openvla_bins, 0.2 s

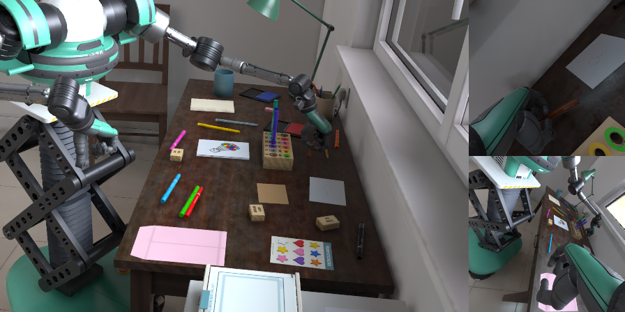R -323 17 1217, -8 90 44, 36 -38 85, 14, tips 18 26 107, 17 67 108, 7 43 74, -10 40 66, -22 39 59. L 257 -21 1753, -22 85 48, -94 -31 11, 1, tips 18 -34 106, 21 -55 108, 6 -45 62, -10 -42 56, -22 -41 51. Base. Camera 780, 8 -89 -44

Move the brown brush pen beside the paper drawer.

128 128 128 128 128 128 38 128 128 128 128 128 128 128 128 128 128 128 128 128 128 128 120 114 107 133 130 128 0 128 128 128 128 128 128 128 128 128 128 128 128 128 128 128 128 128 128
